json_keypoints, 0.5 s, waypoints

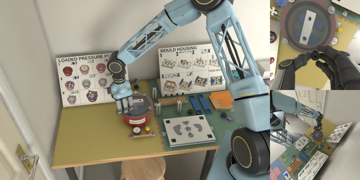R 685 -145 144, -1 0 -100, -82 57 1, 24, tips 0 -24 175, 30 14 175, 0 23 178, -30 13 176. Camera 137 536 974, 43 -64 -64, -85 -53 -4
{"arm": {"points": [685.7, -144.9, 263.6, 702.8, -157.6, 143.5, 666.7, -132.7, 143.7], "thumb": [0.0, -23.7, 175.1], "index": [30.3, 13.9, 175.4], "middle": [0.0, 23.4, 178.4], "ring": [-30.3, 13.5, 175.7]}}

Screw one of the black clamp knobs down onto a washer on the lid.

{"arm": {"points": [682.7, -147.7, 263.3, 681.6, -162.1, 143.3, 682.3, -133.3, 143.3], "thumb": [0.0, -1.9, 166.3], "index": [30.3, 8.3, 173.8], "middle": [0.0, 4.7, 172.5], "ring": [-30.3, 8.2, 173.4]}}
